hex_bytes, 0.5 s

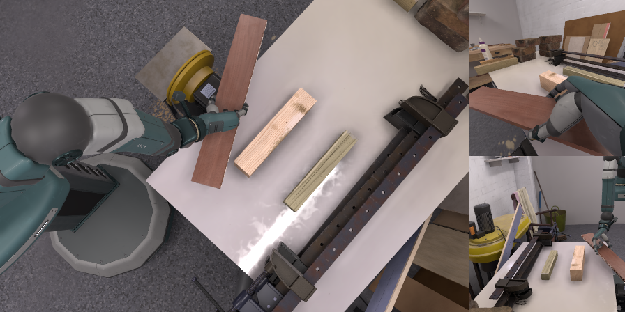R -8 976 289, 16 71 69, 97 0 -23, 49, tips 15 3 125, 16 88 126, 7 45 63. Camera 1914, 0 99 15, 100 0 0

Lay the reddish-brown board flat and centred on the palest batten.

8A27F7758800800800A6C800800800800800800800800800
